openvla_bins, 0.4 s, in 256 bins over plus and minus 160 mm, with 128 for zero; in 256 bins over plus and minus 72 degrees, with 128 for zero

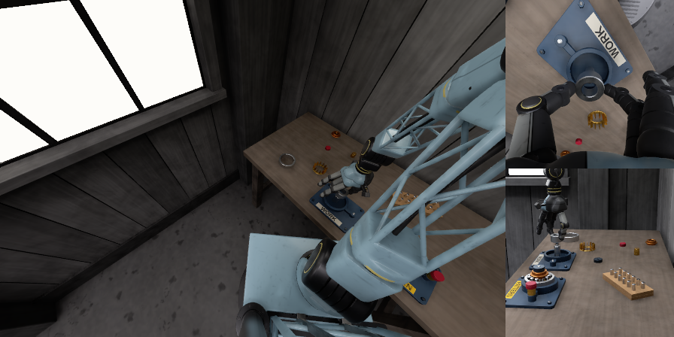R 427 104 794, 1 58 81, -100 -6 5, 46, tips 0 -36 175, 30 100 175, 0 34 177, -30 100 175. Base. Camera 1689, 0 -58 -81

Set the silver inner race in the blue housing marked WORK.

128 130 131 128 128 128 53 128 128 128 128 128 128 128 128 128 128 128 128 128 128 128
